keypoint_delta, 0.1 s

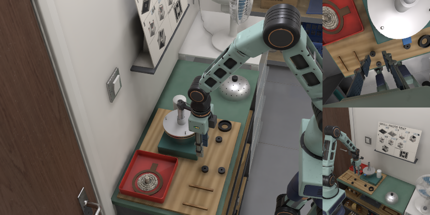R 48 1217 1026, 1 100 0, 38 0 92, 40. Base. Camera 2188, -6 70 71, 100 8 0

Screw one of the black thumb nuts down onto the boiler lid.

R506538480502500506499500497
